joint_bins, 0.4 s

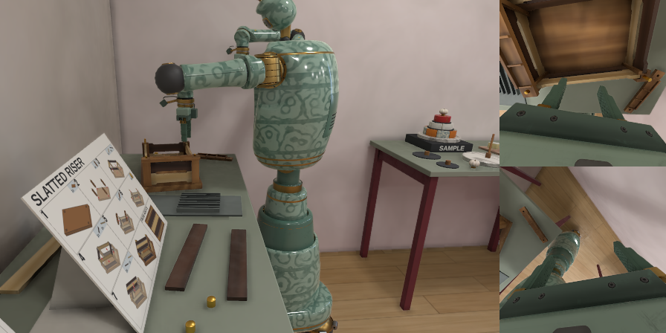R joints 166 63 -147 119 -96 106 -172, 362 -344 371, 0 -1 -100, -1 -100 1, 110. L joints 88 49 -95 122 112 -101 122, 385 191 167, 0 0 -100, 29 -96 0, 58. Torso joints 379. Base. Camera -310 1372 485, 32 -90 -31, -94 -35 4

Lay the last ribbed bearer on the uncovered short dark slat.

128 128 128 128 128 128 128 255 128 128 128 128 128 128 128 135 128 127 139 78
